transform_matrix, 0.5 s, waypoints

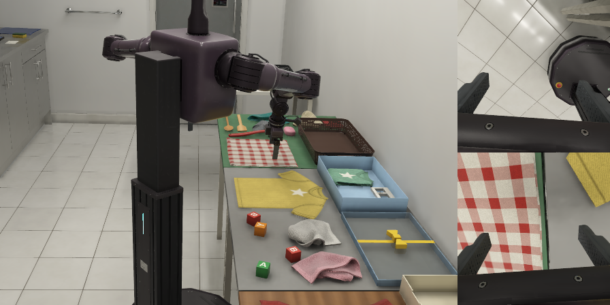R 527 68 889, 12 17 -98, -59 -78 -21, 110. L 284 403 949, 0 0 -100, 0 -100 0, 110. Base. Camera -1034 -1416 1705, 61 70 -37, 76 -65 4
right matrix: 0.796 -0.594 0.115 0.527 -0.605 -0.778 0.170 0.068 -0.011 -0.205 -0.979 0.889; gripper: 0.110
left matrix: 1.000 0.000 -0.002 0.284 0.000 -1.000 -0.002 0.403 -0.002 0.002 -1.000 0.949; gripper: 0.110
base: 0.000 0.000 0.000

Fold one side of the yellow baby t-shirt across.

right matrix: 0.802 -0.598 0.000 0.557 -0.598 -0.802 0.005 -0.027 -0.002 -0.004 -1.000 0.926
left matrix: 1.000 0.023 -0.002 0.282 0.023 -0.999 -0.028 0.397 -0.003 0.028 -1.000 0.945
